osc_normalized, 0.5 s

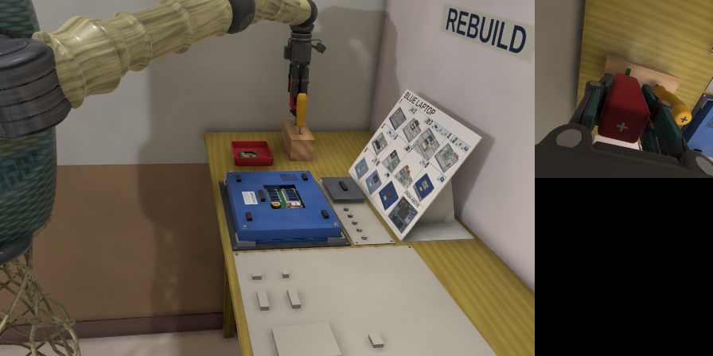R 1022 45 185, 0 -1 -100, -62 -79 1, 41. Camera -239 -1053 607, 66 63 -40, 71 -71 5

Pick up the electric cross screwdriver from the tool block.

[-0.117, 0.018, 0.499, 0.000, 0.000, 0.000, 0.44]
